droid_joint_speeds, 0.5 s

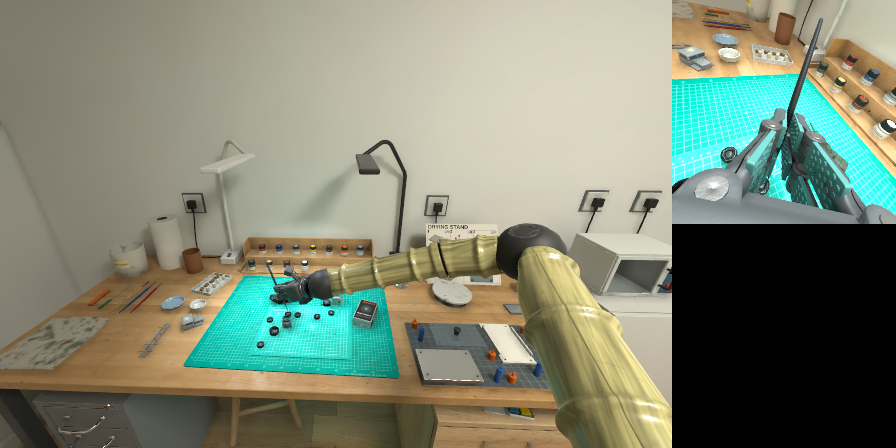R joints 104 30 60 98 -147 -20 75, 907 49 89, 64 57 -51, 67 -74 1, 7. Torso joints 519. Base. Camera 142 -16 645, 91 -15 -38, -16 -99 0

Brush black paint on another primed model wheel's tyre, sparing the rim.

[-0.01, -0.01, 0.00, -0.01, -0.01, 0.00, 0.01, 1.00, 0.002, 0.000, 0.000, 0.000]
